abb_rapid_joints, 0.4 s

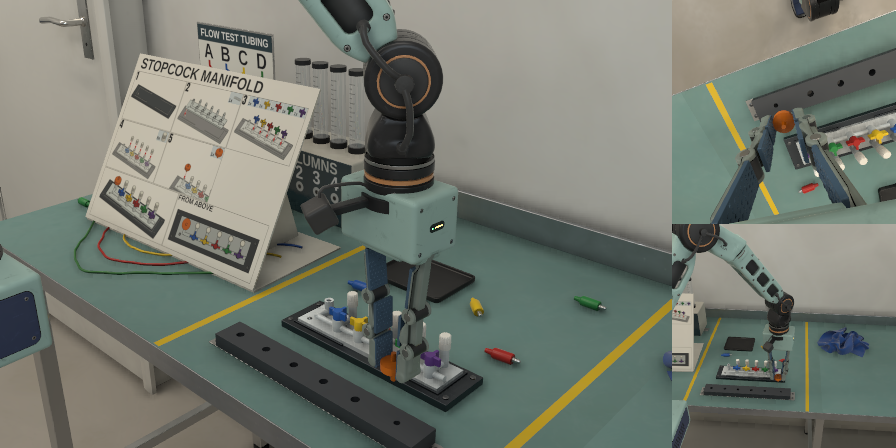R joints 47 31 -1 111 1 38 -43, 336 -339 98, 0 0 -100, 9 100 0, 25. Torso joints 346. Base. Camera -179 -740 520, 67 62 -40, 68 -73 -1
MoveAbsJ [47.3,30.9,-0.7,111.1,0.6,38.0,-43.0], vmax, fine, tool0;
g_MoveTo 25.1;
Set_torso [346.4];
Set_base [0.0,0.0,0.0];

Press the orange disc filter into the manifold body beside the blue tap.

MoveAbsJ [39.9,28.2,4.8,114.9,-4.0,37.4,-48.1], vmax, fine, tool0;
g_MoveTo 0.0;
